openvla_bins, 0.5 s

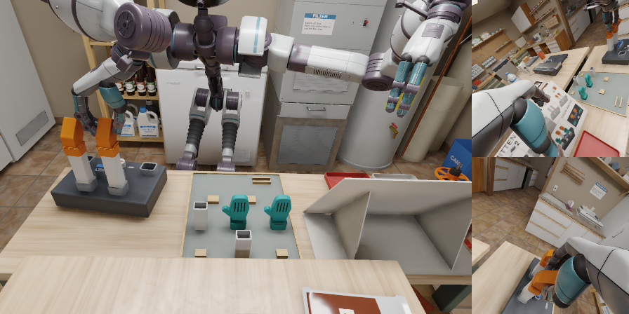R -311 -72 666, -5 81 58, -99 -11 6, 28, tips 21 33 152, 34 81 154, 9 81 154. L 390 -146 665, -5 81 58, 52 -48 71, 119, tips 22 14 152, 30 -130 154, 6 -130 154. Base. Camera 608, 5 -81 -59

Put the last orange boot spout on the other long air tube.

127 134 133 128 128 128 28 127 122 130 128 131 129 128 130 129 128 128 128 128 128 128 255 128 128 128 128 128 128 128 128 128 128 128 128
